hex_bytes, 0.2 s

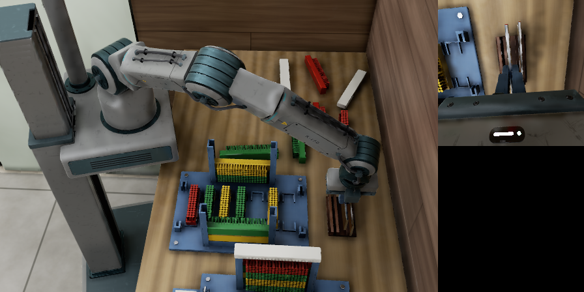R 267 1041 730, 1 98 21, 100 0 -8, 4. Base. Camera 1928, -3 75 66, 100 4 0

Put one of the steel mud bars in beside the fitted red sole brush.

86C7A95F0800800800FFF800800800
